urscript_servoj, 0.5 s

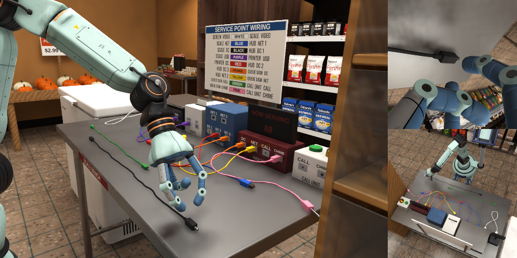R joints 29 -4 121 -39 42 92, 330 -309 845, -1 -58 -81, -3 -81 58, 31, tips 0 28 102, 18 10 147, -19 10 146. Torso joints 30. Base. Camera 31 -738 1153, 57 77 -28, 81 -59 1
servoj([0.5034, -0.0762, 2.1035, -0.6857, 0.7265, 1.6105])
rq_move(199)
set_thumb([0.000, 0.028, 0.102])
set_index([0.018, 0.010, 0.147])
set_middle([-0.019, 0.010, 0.146])
set_torso([0.030])
set_base([0.000, 0.000, 0.0000])

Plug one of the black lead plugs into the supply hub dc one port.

servoj([0.5102, -0.0455, 2.1253, -0.7165, 0.6829, 1.6376])
set_thumb([0.000, 0.028, 0.103])
set_index([0.018, 0.011, 0.147])
set_middle([-0.018, 0.010, 0.145])
set_base([0.000, 0.000, -0.0001])
